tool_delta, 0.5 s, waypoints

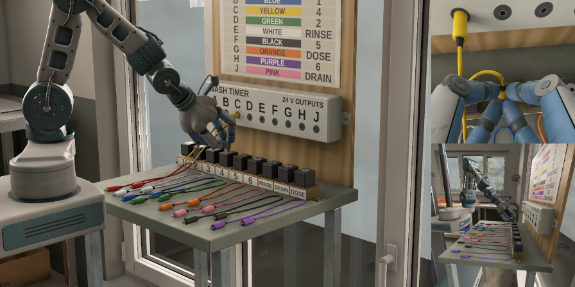R 11 425 1831, 55 72 42, 2 49 -87, 10, tips 0 -19 157, 18 0 157, 0 10 154, -11 0 154. Base. Camera 523, -1 23 97, 100 2 0

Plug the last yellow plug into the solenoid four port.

R498501503500500500490t500508496i487500494m500492496r508500495 B500500500
